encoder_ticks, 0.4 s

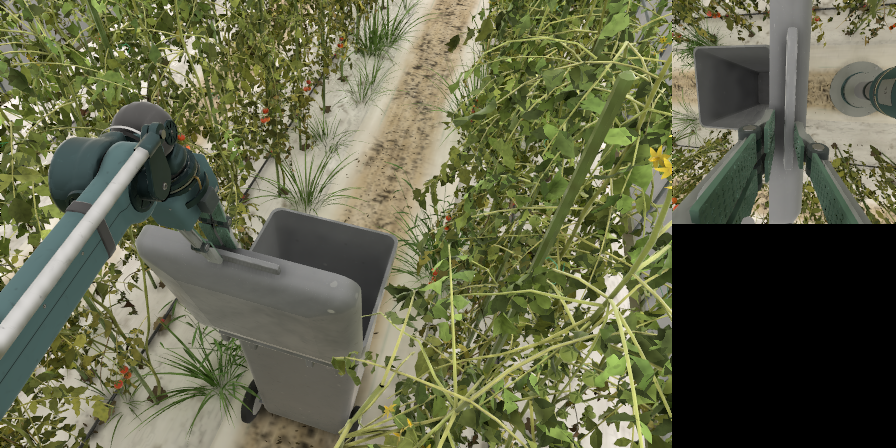R joints -10 -18 94 -7 81 101, 536 50 1391, 17 -9 -98, -98 0 -17, 26. Torso joints 215. Camera 44 -341 2098, 65 20 -74, 31 -95 1
1939,1840,3118,1972,2969,3192,26,215

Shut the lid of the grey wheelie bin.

1941,1981,3135,1949,3052,3177,26,215
